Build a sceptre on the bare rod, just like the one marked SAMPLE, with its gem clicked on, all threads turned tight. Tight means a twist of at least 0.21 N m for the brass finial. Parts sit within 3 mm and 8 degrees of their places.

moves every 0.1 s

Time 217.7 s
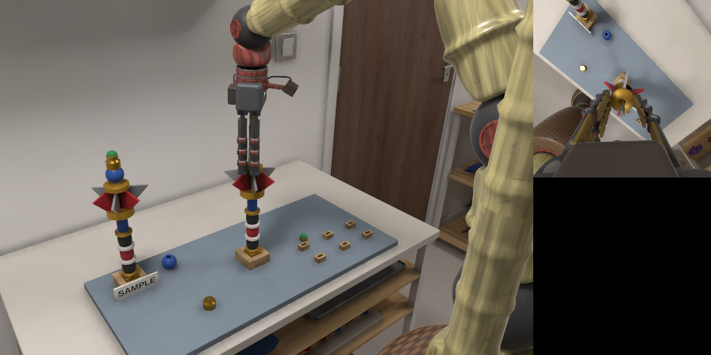C527 R492604475498600500513500599048e554502396

R501498500500500500511
hold
hold
hold
hold
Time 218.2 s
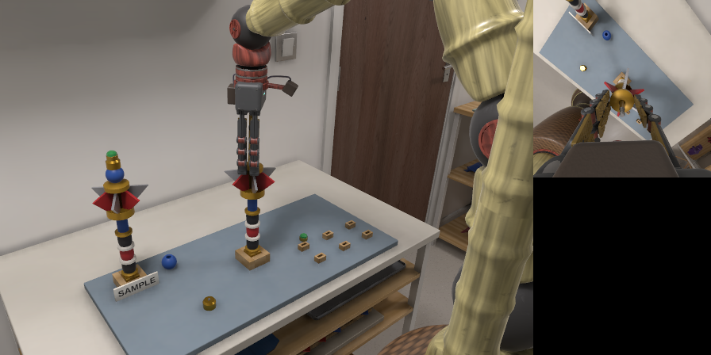C527 R492604475498600500513500599052e553503396

hold
R502499500
hold
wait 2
R491495501
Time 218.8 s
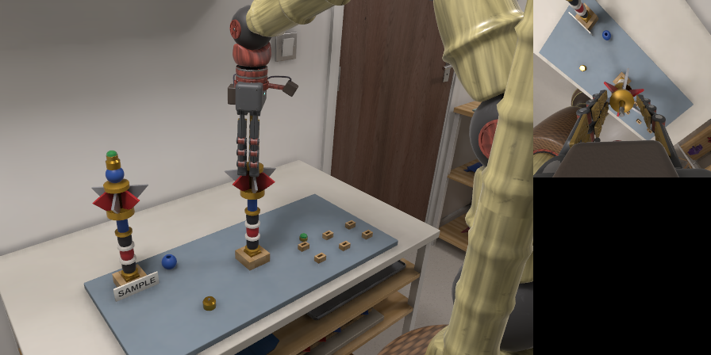C527 R492604476498600500513500599059e554503396

R478492502
R461492503500497501500
R451497503500494502500
R445511500500489503500
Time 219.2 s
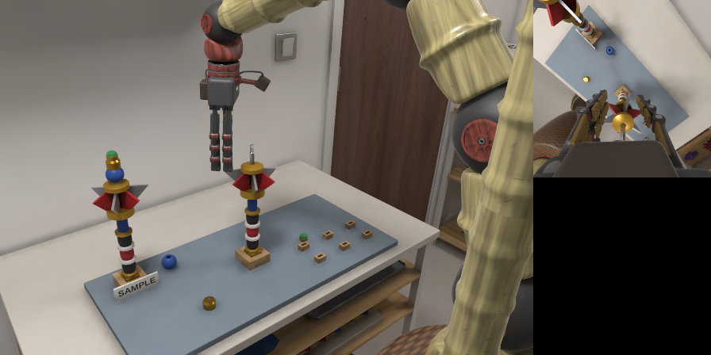C527 R475603477497600500508501600059e546506401

R447525497501485504500
R455539493500482505500
R464548491500480506500
R472555490500479506500
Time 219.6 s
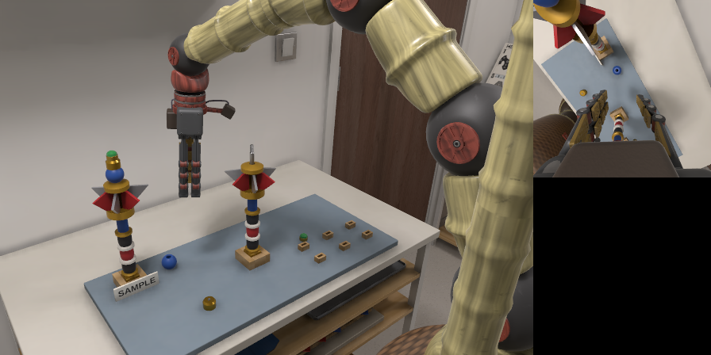C527 R456620474492600498482501598059e534514407

R477557489499479506500
R480557489499480505500
R482555490499482505500
R485548492499485505500
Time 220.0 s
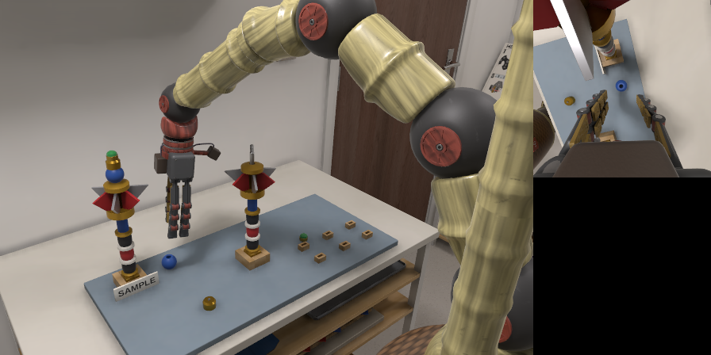C527 R447644470488599493456501590059e525523412

R489540494499488504500
R494529496499492503500
R498520497500495502500
R500508499
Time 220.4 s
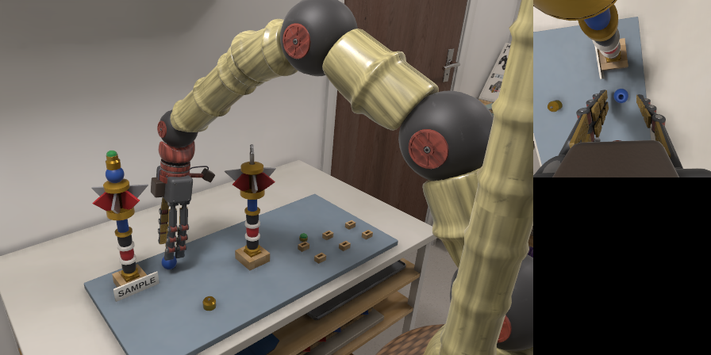C527 R444655469486599491446500584059e520530416

hold
hold
R502499499
hold
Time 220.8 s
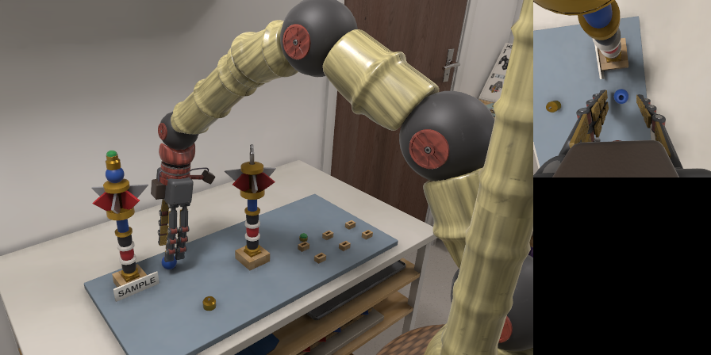C527 R444656469486599491447500585059e520530416

hold
hold
R502507499
R502516498
R502521498
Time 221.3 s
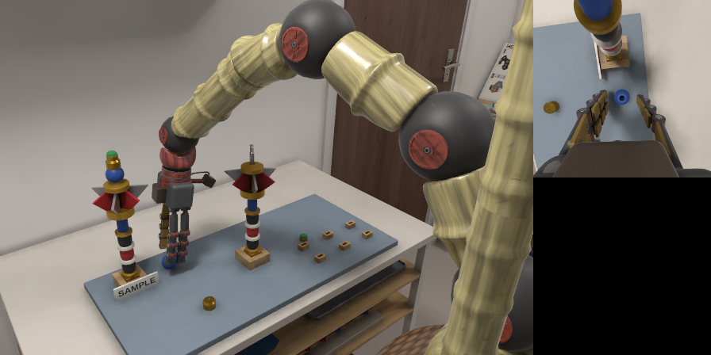C527 R444659468486599491447500585059e519532417

R501515500
R501507500
hold
hold
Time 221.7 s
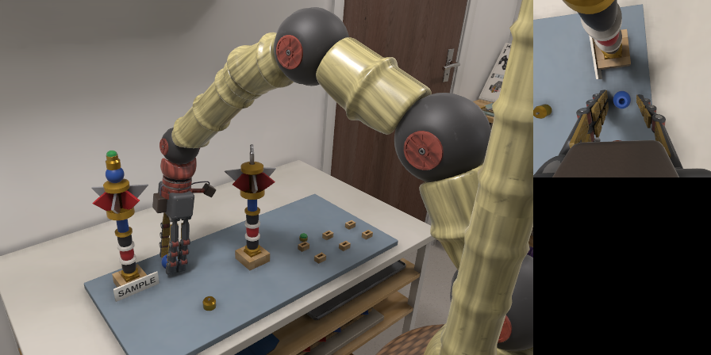C527 R444664468486599491447500585059e518534418

R502498499500500500471
hold
hold
hold
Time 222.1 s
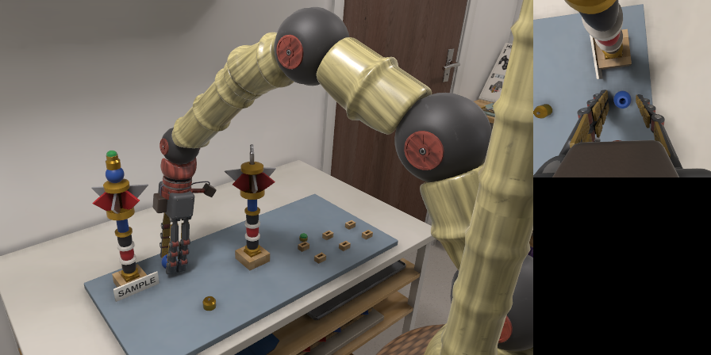C527 R444664468486599491447500585054e518534418

hold
hold
hold
hold
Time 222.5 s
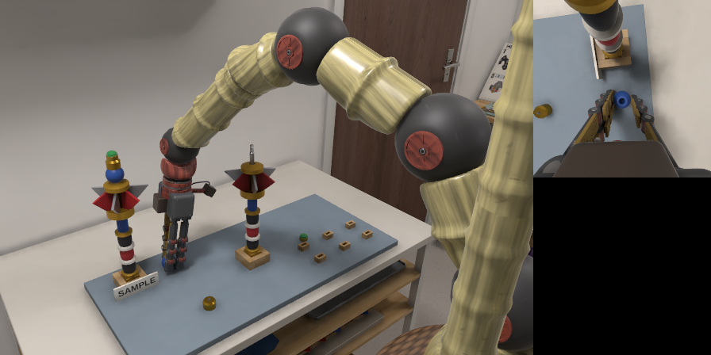C527 R444664468486599491447500585033e518534418

hold
hold
R501486500
R502472500
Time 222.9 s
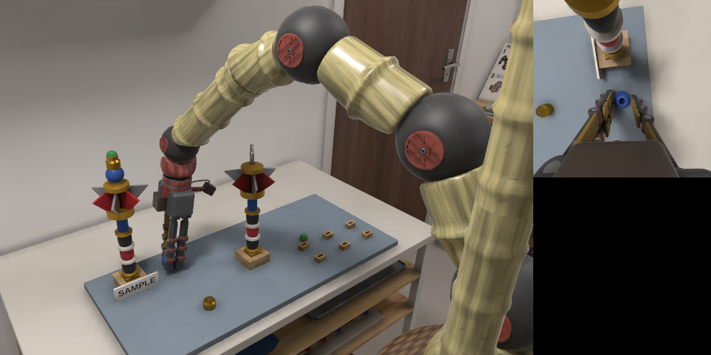C527 R444661468485599491447500585033e518533418

R505452501500502501500
R509440500500503500500
R514432502500505500500
R519432503499507499500
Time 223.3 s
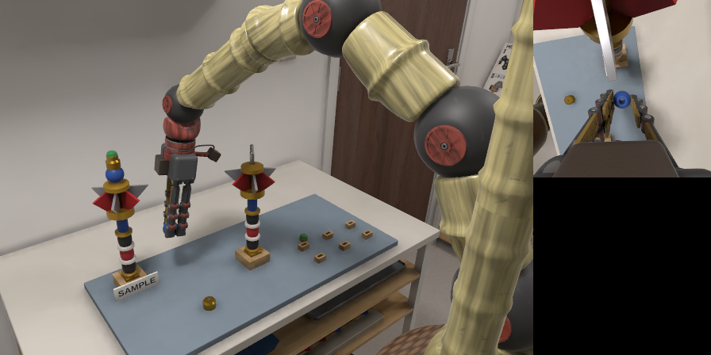C527 R448637469484598492451499587033e526522412

R525433504499510500500
R530435505499512500500
R536437505499514499500
R541440506499516499500
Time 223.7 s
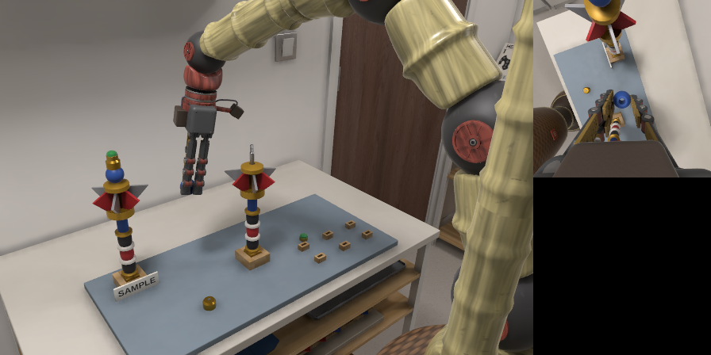C527 R461612470483598494468500595033e539510404

R545444507500518499500
R548447507500519499500
R549451507499519499500
R548455507499519499500
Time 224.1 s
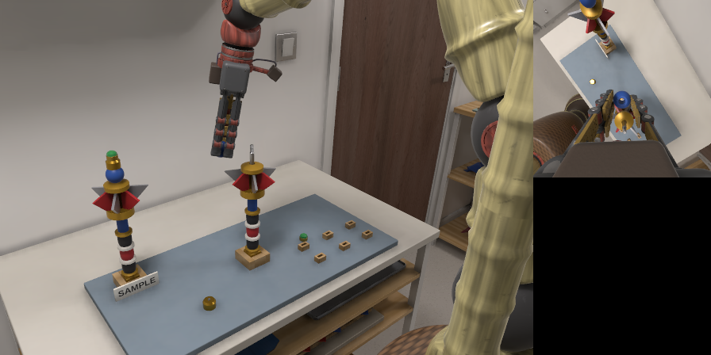C527 R480592473482598499493500600033e554502394

R543465507500517499500
R537476505500515499500
R526492504500511499500
R517503503500506499500
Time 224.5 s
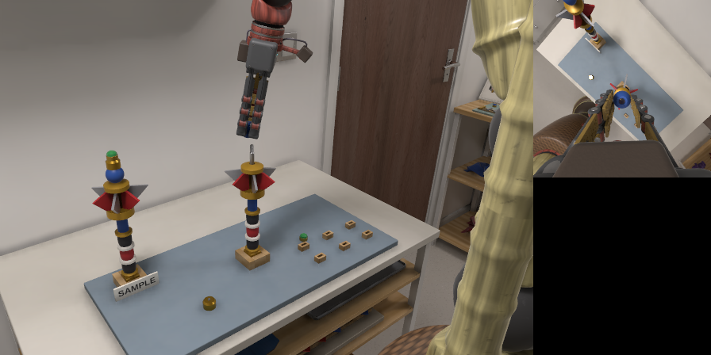C527 R492584475482598502512500599033e562498388

R508507501
R503502500500501500500
R502498499
hold
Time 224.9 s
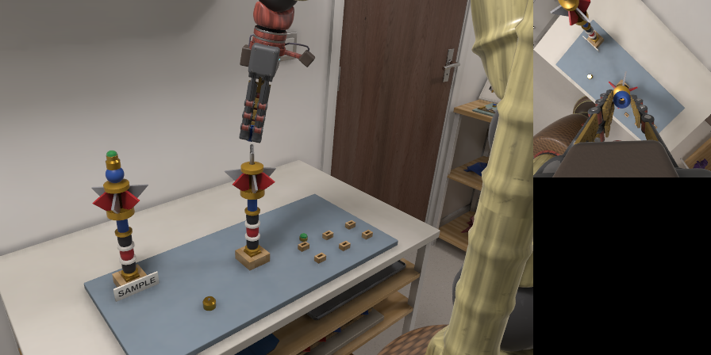C527 R493586475483598502513500599033e562498388

hold
hold
hold
R502504499
R502509498
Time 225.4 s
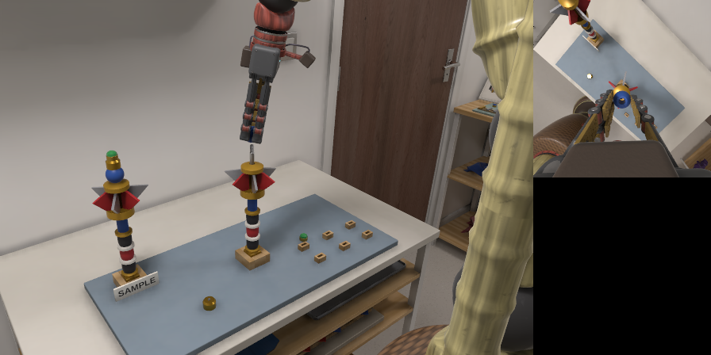C527 R494587475483599502513500599033e562498388

R502513498
R502513499500500500500
R501514500
R501515500
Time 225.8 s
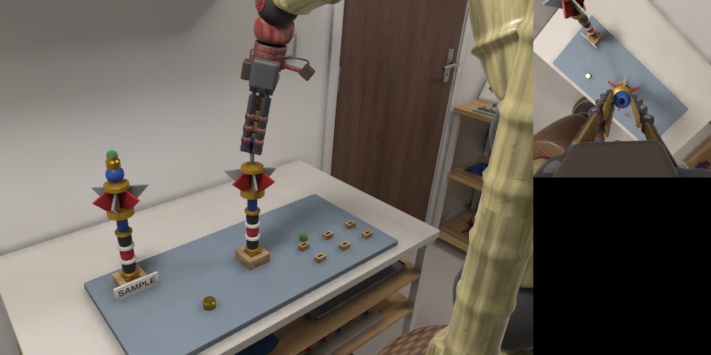C527 R493593475483599502513500599033e562499389

R501517499
R502516499
R502509499
hold
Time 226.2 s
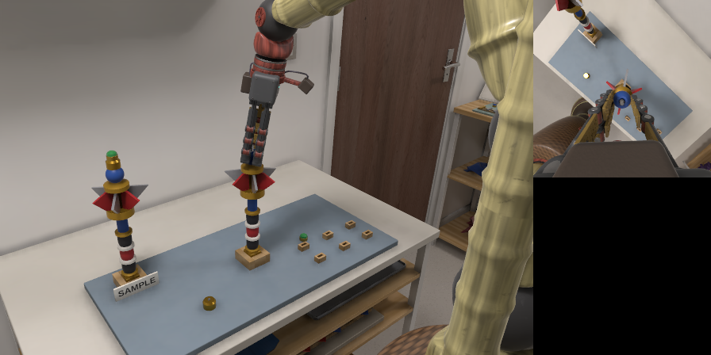C527 R493599475483599502513500599033e561500390

hold
R501498500
hold
R501499500500500500510
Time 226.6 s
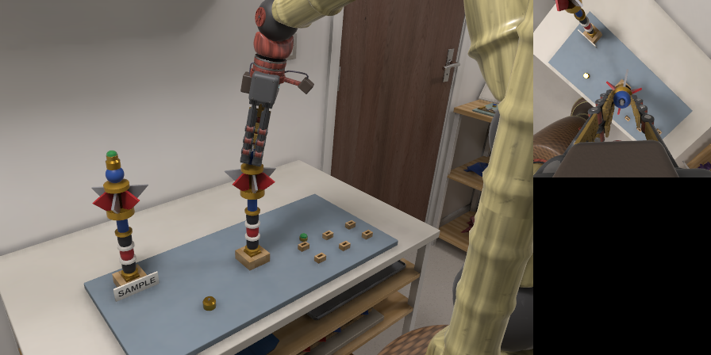C527 R493599475483599502513500599033e561500390

hold
hold
hold
hold
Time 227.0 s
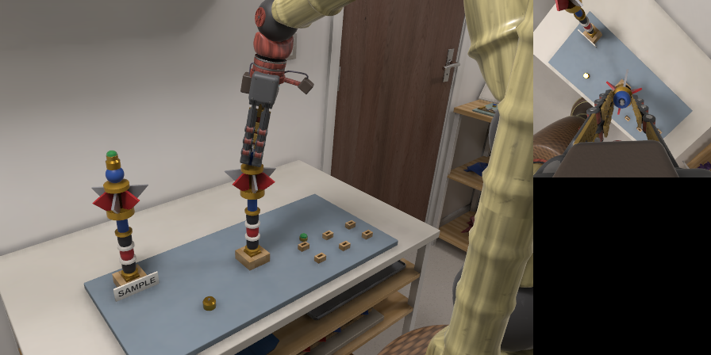C527 R493599475483599502513500599040e561500390

hold
hold
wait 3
R490496500500498500500
R478495498500494500500
